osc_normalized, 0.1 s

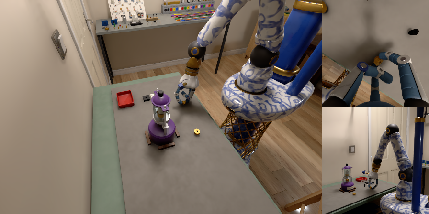R 423 -91 43, 22 12 -97, -7 -99 -13, 30, tips 0 28 102, 17 8 144, -20 9 145. Base. Camera 804 342 567, -35 -62 -70, -86 51 -2

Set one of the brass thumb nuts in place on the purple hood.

[0.003, 0.003, -0.007, -0.107, 0.001, 0.024, 0.79, 0.000, 0.000, 0.000, 0.000, 0.000, 0.000, 0.000, 0.000, 0.000, 0.000, 0.000, 0.000]
